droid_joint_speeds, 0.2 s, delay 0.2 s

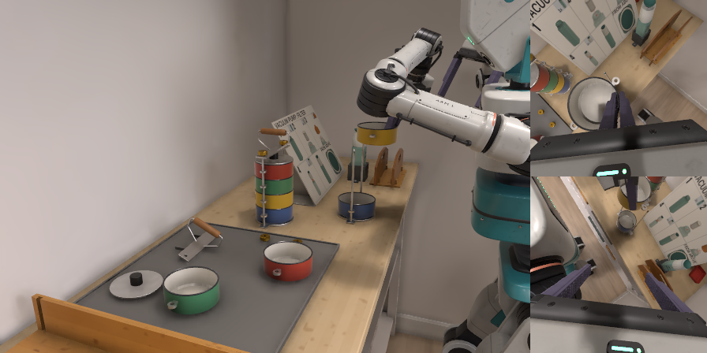R joints 127 76 -46 132 -35 115 26, 198 -265 1198, 34 20 -92, 78 -61 15, 128. L joints 107 5 -68 103 -89 97 62, 371 -96 1126, 32 -25 -91, -62 -78 0, 6. Torso joints 345. Base. Camera 179 1194 1376, 40 -87 -30, -91 -41 -2

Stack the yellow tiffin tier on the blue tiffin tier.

[0.00, 0.01, 0.00, 0.00, 0.00, 0.00, 0.00, 0.00, -0.13, 0.05, -0.12, -0.08, -0.14, -0.12, -0.16, 1.00, 0.000, 0.000, 0.000, 0.00]
